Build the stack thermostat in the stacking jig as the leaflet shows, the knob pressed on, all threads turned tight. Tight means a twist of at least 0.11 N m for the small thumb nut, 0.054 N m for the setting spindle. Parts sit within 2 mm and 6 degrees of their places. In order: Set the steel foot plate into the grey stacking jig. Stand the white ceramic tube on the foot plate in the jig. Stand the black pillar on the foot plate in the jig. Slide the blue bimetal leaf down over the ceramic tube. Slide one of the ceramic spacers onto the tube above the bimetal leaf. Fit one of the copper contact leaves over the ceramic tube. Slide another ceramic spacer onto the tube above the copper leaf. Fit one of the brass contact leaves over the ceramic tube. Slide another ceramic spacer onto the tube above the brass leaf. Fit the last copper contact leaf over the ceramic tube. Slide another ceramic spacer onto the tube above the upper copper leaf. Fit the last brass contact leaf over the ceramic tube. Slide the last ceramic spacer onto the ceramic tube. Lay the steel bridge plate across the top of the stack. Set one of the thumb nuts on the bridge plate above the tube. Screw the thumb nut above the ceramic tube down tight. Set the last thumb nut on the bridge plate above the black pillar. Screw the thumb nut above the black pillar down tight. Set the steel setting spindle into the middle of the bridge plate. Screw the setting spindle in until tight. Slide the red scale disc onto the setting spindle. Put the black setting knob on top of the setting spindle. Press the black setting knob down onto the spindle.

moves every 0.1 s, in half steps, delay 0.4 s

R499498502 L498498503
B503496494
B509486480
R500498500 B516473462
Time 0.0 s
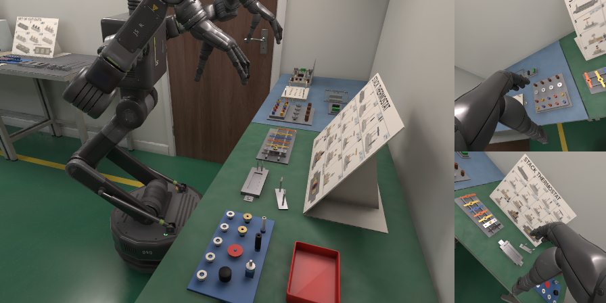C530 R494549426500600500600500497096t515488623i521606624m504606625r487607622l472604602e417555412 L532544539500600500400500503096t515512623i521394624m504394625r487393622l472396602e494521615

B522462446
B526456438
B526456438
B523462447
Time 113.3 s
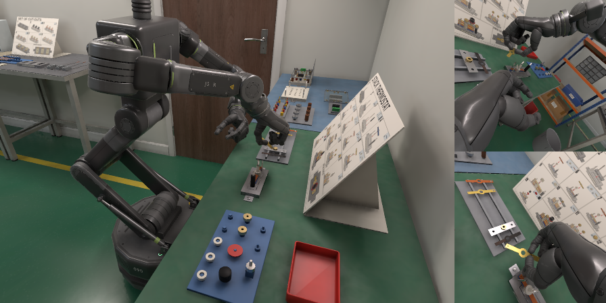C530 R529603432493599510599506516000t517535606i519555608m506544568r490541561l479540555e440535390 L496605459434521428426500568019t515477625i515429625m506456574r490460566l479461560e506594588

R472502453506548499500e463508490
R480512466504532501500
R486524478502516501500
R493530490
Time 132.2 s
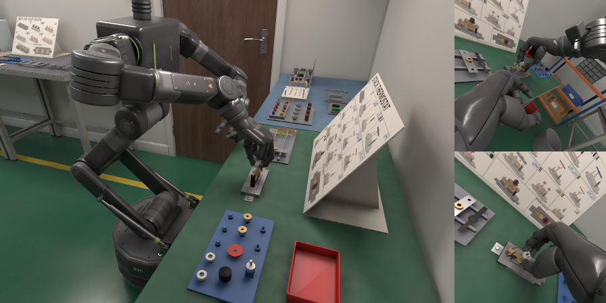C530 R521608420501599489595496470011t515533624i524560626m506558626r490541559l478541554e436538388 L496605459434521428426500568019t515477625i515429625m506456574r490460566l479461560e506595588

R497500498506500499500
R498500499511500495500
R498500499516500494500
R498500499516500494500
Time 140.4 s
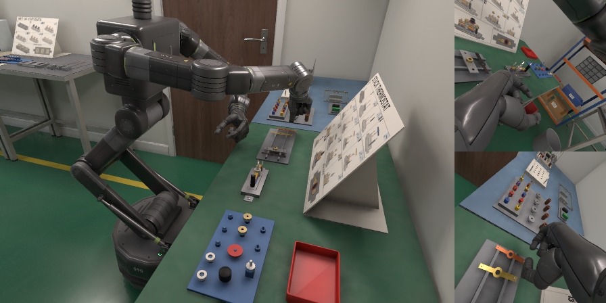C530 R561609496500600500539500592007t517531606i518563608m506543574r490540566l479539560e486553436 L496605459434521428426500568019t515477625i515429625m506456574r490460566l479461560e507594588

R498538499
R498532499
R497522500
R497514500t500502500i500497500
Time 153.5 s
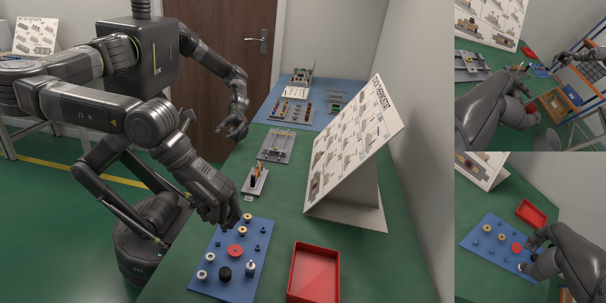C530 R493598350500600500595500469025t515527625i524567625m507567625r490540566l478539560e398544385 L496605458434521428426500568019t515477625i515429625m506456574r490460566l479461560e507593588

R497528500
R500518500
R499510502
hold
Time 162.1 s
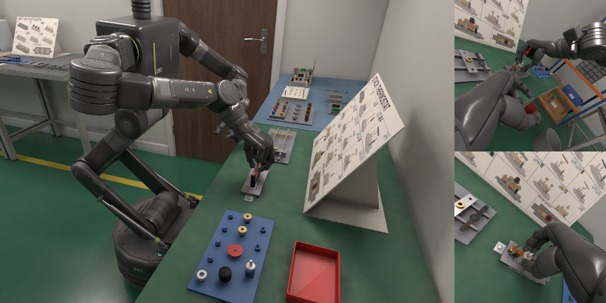C530 R521611420501600497595498469012t516533624i524560625m506560625r490542559l478541553e432544387 L496605459434521428426500568019t515477625i515429625m506456574r490460566l479461560e507593588

R498484503t500497500i500503500m500503500
R499470502503500500500t500496500i500505500m500504500r500500502l500500502
R498454503504500501500m500504500r500498503l500500503
R499446502504500501500t500498500r500498504l501498505
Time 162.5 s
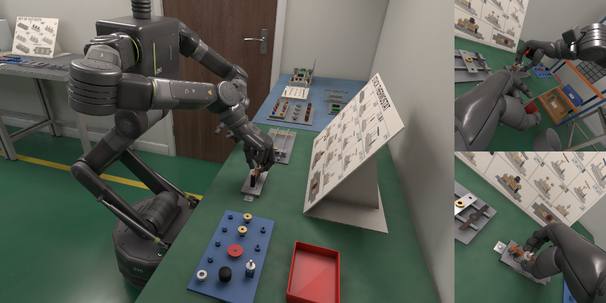C530 R521611420501600497595498469015t515531624i524562625m506562625r490542559l478541553e432544387 L496605458434521428426500568019t515477625i515429625m506456574r490460566l479461560e507593588

R500448503504500501500r500498503l501498503
R500466500r500500502l501499503
Rr500500502
R499494502
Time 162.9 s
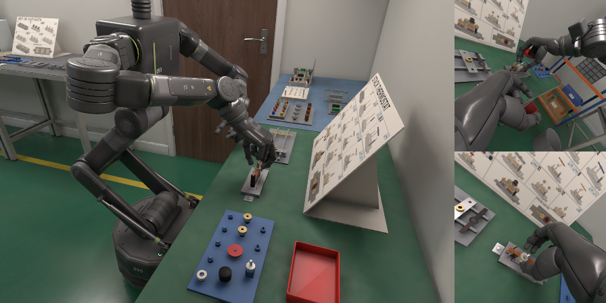C530 R521607420500600498595499469024t515528625i524567625m506566625r490541561l478541555e431542387 L496605459434521428426500568019t515477625i515429625m506456574r490460566l479461560e507593588

Rr500501502
hold
hold
Rt500495501i500506501m500496498
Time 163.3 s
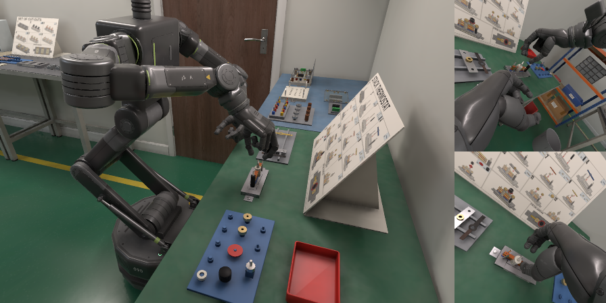C530 R521600420500600500595500469026t515527624i524567625m506567625r490539565l479539559e430540387 L496605459434521428426500568019t515477625i515429625m506456574r490460566l479461560e507593588

Rt500484502i498518502m499484486
Rt500471501i497530501m499479470
Rt500469498i493529498m501483459
Rt500478496i494518496m501493467
Rt500489497i495508497m501498485
Rm500499494
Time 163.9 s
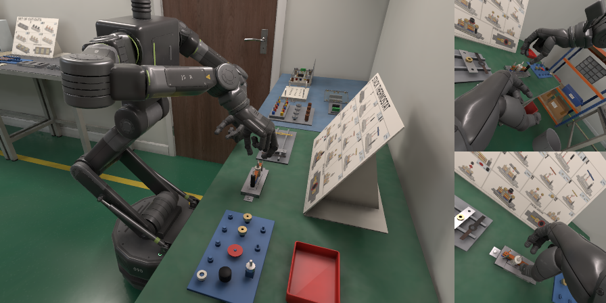C530 R521600420500600500595500469037t515516626i523581628m505555615r490540566l479539559e430540387 L496605459434521428426500568019t515477625i515429625m506456574r490460566l479461560e507593588

Rm500500497
hold
hold
R503496510500498500500t500510501i500495501
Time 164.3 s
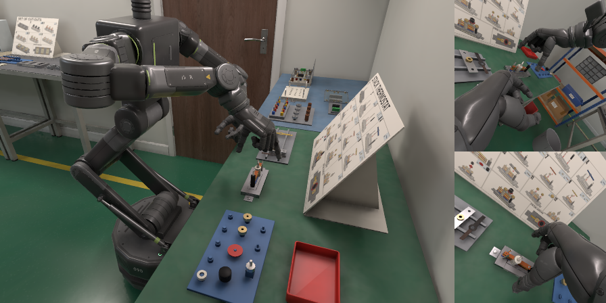C530 R521600420500600500595500469070t515489623i516605624m506543577r490540566l479539559e430540387 L496605459434521428426500568019t515477625i515429625m506456574r490460566l479461560e507593588

R506496519500494500500t500515501i500489501
R515496538500486500500t500514498i500489500e523490506
R521496552500480500500t500511493i500493498
R530496568500470500500t501512485i500492490
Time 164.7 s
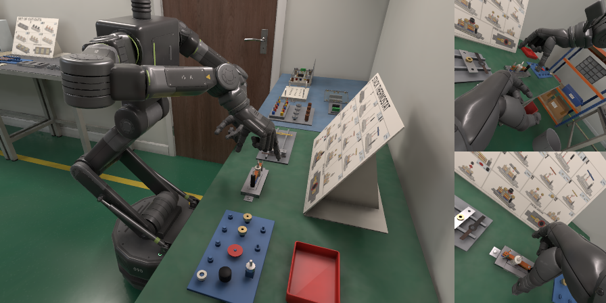C530 R521600420500600500595500469070t515488623i515603625m506543575r490540566l479539559e430540387 L496605459434521428426500568019t515477625i515429625m506456574r490460566l479461560e507593588

R534496576500462500500t501510485i501488482
R536496580500456500500t501510490i501490485
R534494579498456499500t501511496i501491492e552492523
R533494578498456499500t501510499i501490499
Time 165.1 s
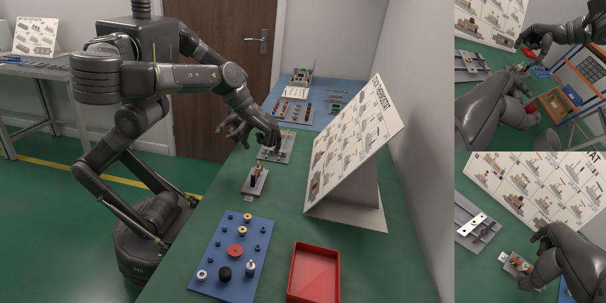C530 R524599427500600500598500479043t515508619i515589625m506543575r490540566l479539559e434539388 L496605459434521428426500568019t515477625i515429625m506456574r490460566l479461560e507593588

R531494574500456500500t501510500i501488500
R530494571501454498500i501495500
R530496568501454498500i500495500
R528496567501456498500t499497499i500499499
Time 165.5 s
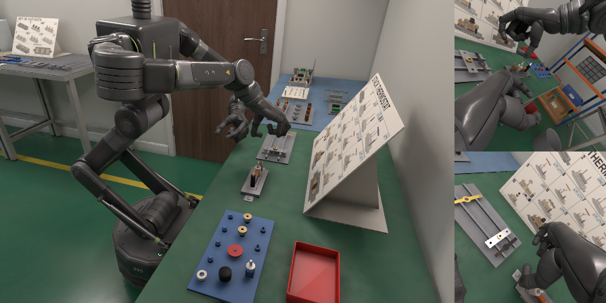C530 R532599444500600499599501511019t517524607i517572608m506543575r490540566l479539559e447538393 L496605459434521428426500568019t515477625i515429625m506456574r490460566l479461560e507594588

R529496565500456500500i501495499m500500498r500500498l500500499
R528496567500456500500t500498500i500498500m500501500r499500500l500500501e551502539
R530496568500454500500t501503500l500500501 Le503494500
R530496568500456500500m500500501r500500501
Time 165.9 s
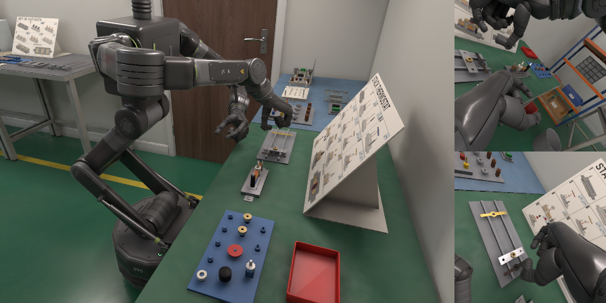C530 R537599455500600500593500536009t518530607i517565608m506543574r490540566l479539559e453538397 L496605459434521428426500568019t515477625i515429625m506456574r490460566l479461560e507594588

R530498571500456500500t500502499i500498499m500500499r500500499l500500499
R532494572500456497500t500501500i500500499m500500501r501500500
R530496571500456497500t500501500m500500501
R526498563501462498500i500501500m500500501r500500501
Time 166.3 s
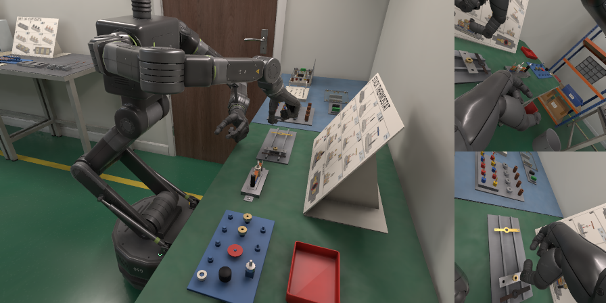C530 R544598469499600500576501565009t517529606i518563608m506544574r490540566l479539560e466540406 L496605459434521428426500568019t515477625i515429625m506456574r490460566l479461560e507593588

R521502552500468500500l500500501
R514508535500476500500
R508520523500480500500
R503534510500480500500e512522521
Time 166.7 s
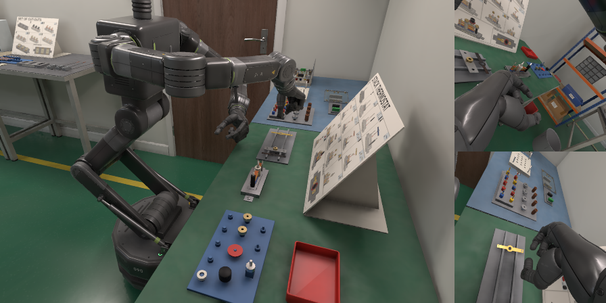C530 R550598483500600500555500583008t517531606i518563607m506543574r491540566l479539559e476545417 L496605459434521428426500568019t515477625i515429625m506456574r490460566l479461560e507593588

R499546504500480500500e509528519
R498542499498484499500
R497528500501488498500
R498514499
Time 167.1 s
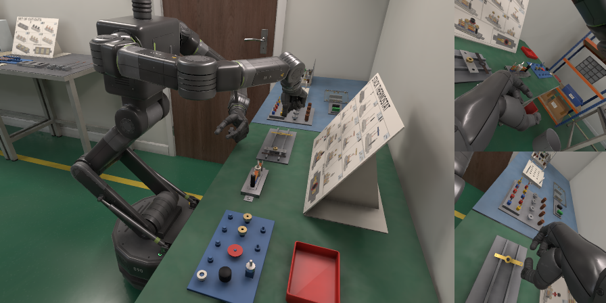C530 R553602488499600500542500591007t517531606i518563607m506543574r490540567l478539560e480549423 L496605459434521428426500568019t515477625i515429625m506456574r490460566l479461560e507593588

R497504500500498500500
hold
hold
hold
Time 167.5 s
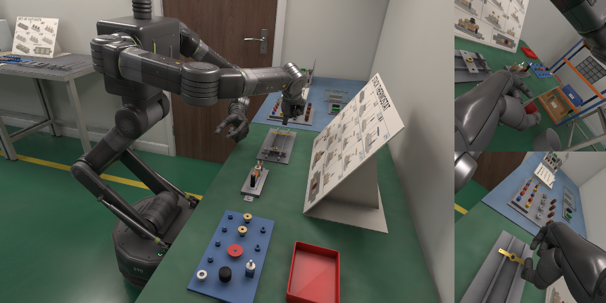C530 R553608488500600500534500594007t517531606i518563607m506543574r490540567l478539560e481553425 L496605459434521428426500568019t515477625i515429625m506456574r490460566l479461560e507594588

hold
R498498499
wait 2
R498510499
R498522499
R497534500
R497538500
R497538500
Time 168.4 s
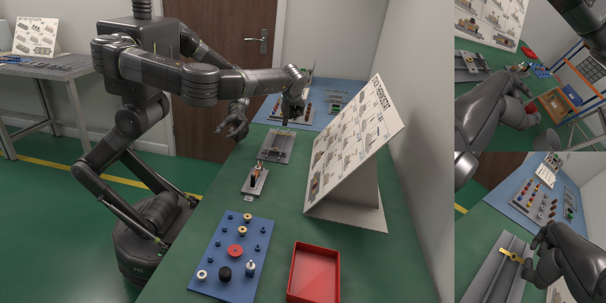C530 R553608488500600500534500594007t517531606i518563607m506543574r490540567l478539560e481554425 L496605459434521428426500568019t515477625i515429625m506456574r490460566l479461560e507594588

R497532500
R499522502
R497514500t500502500i500498500
R498506499t500505500i500496500
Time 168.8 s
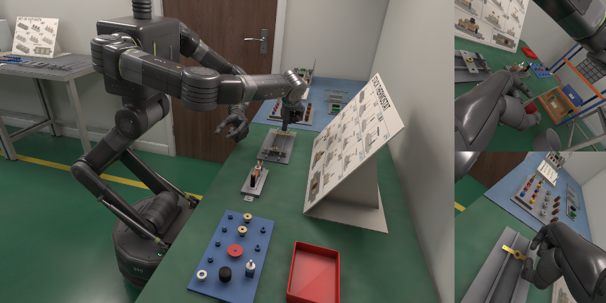C530 R553615487500600500534500594007t517531606i518563607m506543574r490540567l478539560e481558426 L496605459434521428426500568019t515477625i515429625m506456574r490460566l479461560e507594588

Ri500496500
Ri501495500
R499498502i501495500
Rt500501500i500495500
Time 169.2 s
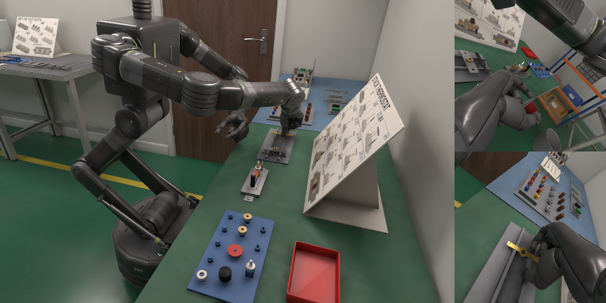C530 R553620488500600500534500594006t518532606i518562607m506543574r490540567l478539560e481560427 L496605459434521428426500568019t515477625i515429625m506456574r490460566l479461560e507594588

Rt500502500i500495500
Rt500499499i500499499m500500499r500500499l501500499
Rt500500499m500500497r500500497l501500498
Rt500502499i500498499m500500497l501500497
